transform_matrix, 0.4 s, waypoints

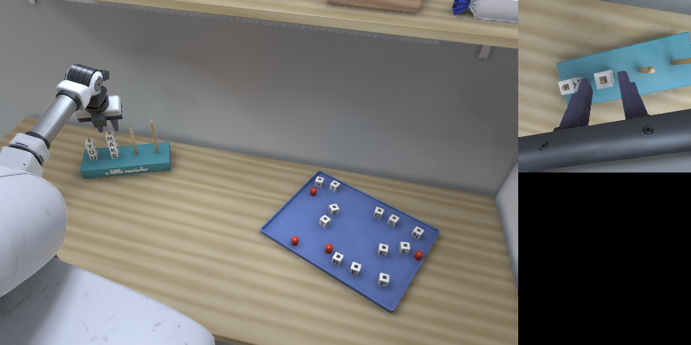R 825 447 153, 35 21 -91, 51 -86 -1, 32. Base. Camera 91 -289 867, 69 26 -68, 36 -93 2
matrix: 0.785 0.512 0.349 0.825 0.465 -0.859 0.214 0.447 0.409 -0.005 -0.912 0.153; gripper: 0.032
base: 0.000 0.000 0.000

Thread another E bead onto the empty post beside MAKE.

matrix: 0.769 0.537 0.345 0.839 0.490 -0.843 0.220 0.299 0.409 0.000 -0.912 0.148
